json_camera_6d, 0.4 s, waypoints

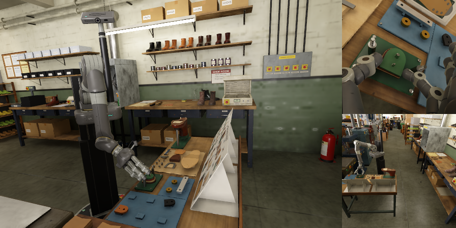R -131 307 1011, 81 58 -7, -2 -9 -100, 117, tips 0 -43 175, 30 97 175, 0 97 175, -30 18 173. Base. Camera 1367, -7 -98 -21
{"arm": {"position": [-0.131, 0.307, 1.011], "rotation": [0.587, -0.807, 0.064, -0.019, -0.092, -0.996], "gripper": 0.117, "thumb": [0.000, -0.043, 0.175], "index": [0.030, 0.097, 0.175], "middle": [0.000, 0.097, 0.175], "ring": [-0.030, 0.018, 0.173]}, "base": [0.000, 0.000, 0.000]}

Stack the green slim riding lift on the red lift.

{"arm": {"position": [-0.132, 0.307, 1.011], "rotation": [0.587, -0.807, 0.063, -0.020, -0.092, -0.996], "gripper": 0.111, "thumb": [0.000, -0.038, 0.174], "index": [0.030, 0.097, 0.175], "middle": [0.000, 0.097, 0.175], "ring": [-0.030, 0.026, 0.174]}, "base": [0.000, 0.000, 0.000]}
